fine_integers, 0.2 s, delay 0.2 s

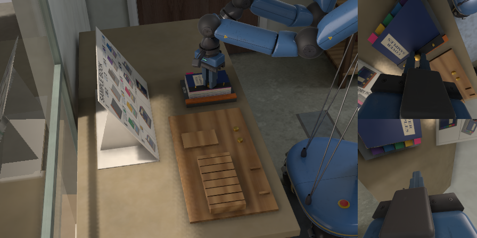R 602 -168 109, 64 6 -76, 76 0 64, 0. L 615 9 75, 0 0 -100, -64 77 0, 16. Base. Camera 877 1413 1109, -8 -76 -64, -99 14 -5
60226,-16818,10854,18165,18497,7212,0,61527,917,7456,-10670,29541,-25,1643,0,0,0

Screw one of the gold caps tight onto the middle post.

60295,-16800,10859,18166,18500,7208,0,61520,1000,7311,-10698,29580,-9,3143,7,-11,-3
